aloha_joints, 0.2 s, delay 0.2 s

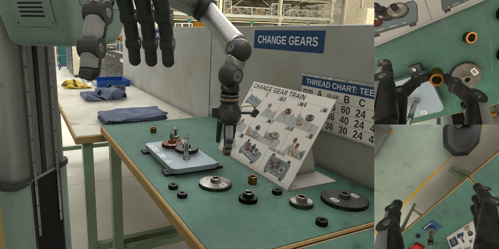R joints -5 122 11 129 -72 27 48, 376 -397 422, 0 0 -100, 0 100 0, 126, tips 0 -75 145, 23 74 147, 0 74 147, -23 74 147. L joints 69 67 -105 115 -61 -21 -121, 369 339 91, 0 0 -100, 27 -96 0, 19, tips 0 20 144, 23 -87 141, 0 -17 145, -23 -86 142. Torso joints 938. Base. Camera 553 -763 450, -27 93 -25, 96 28 2
[1.205, 1.165, -1.838, 2.001, -1.061, -0.374, -2.108, 0.15, 0.000, 0.020, 0.144, 0.023, -0.087, 0.141, 0.000, -0.017, 0.145, -0.023, -0.086, 0.142, -0.087, 2.133, 0.191, 2.256, -1.251, 0.477, 0.844, 1.00, 0.000, -0.075, 0.145, 0.023, 0.074, 0.147, 0.000, 0.074, 0.147, -0.023, 0.074, 0.147, 0.938, 0.000, 0.000, 0.000]

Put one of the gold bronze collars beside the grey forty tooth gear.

[1.167, 1.388, -1.798, 2.285, -1.123, -0.450, -1.429, 0.04, 0.000, -0.010, 0.128, 0.023, -0.090, 0.140, 0.000, 0.025, 0.118, -0.023, -0.086, 0.142, -0.094, 2.136, 0.193, 2.252, -1.248, 0.477, 0.843, 1.00, 0.000, -0.075, 0.145, 0.023, 0.074, 0.147, 0.000, 0.074, 0.147, -0.023, 0.074, 0.147, 0.938, 0.000, 0.000, 0.000]
